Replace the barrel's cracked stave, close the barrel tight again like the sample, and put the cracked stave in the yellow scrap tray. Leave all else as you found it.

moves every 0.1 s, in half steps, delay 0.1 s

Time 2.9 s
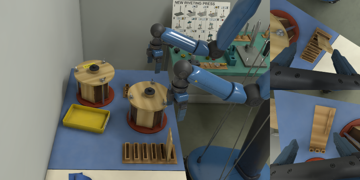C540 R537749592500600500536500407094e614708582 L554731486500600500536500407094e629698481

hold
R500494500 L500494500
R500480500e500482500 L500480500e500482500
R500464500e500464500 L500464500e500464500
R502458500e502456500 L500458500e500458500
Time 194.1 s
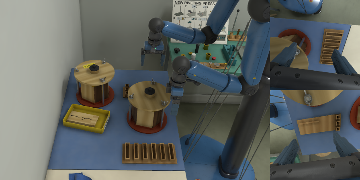C540 R533735580500600500400500493094e606698601 L555736498500600500496500400094e631701502

L519496467500472500500
R500500500502500499500 L514498478500480500500
L506498488500490500500
L501498494
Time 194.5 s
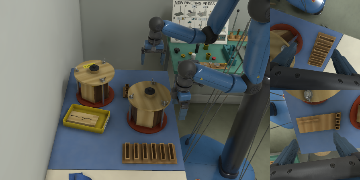C540 R533735581500600500400500492094e607698602 L559735491499600500517500402094e634701504

hold
L500500500
hold
hold
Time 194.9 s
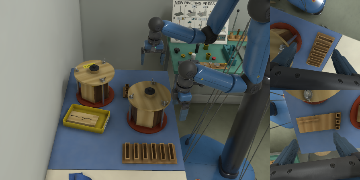C540 R533735581500600500400500492094e606698602 L559735491499600500519500402094e634701504

hold
hold
hold
hold
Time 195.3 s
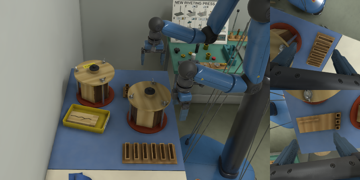C540 R533735581500600500400500492094e606698602 L559735491500600500519500402094e634701504

hold
hold
hold
hold
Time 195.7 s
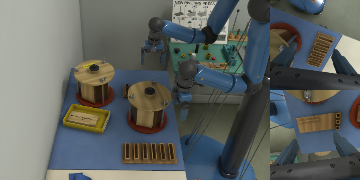C540 R533735581500600500400500492094e606698602 L559735491500600500519500402094e634701504

done
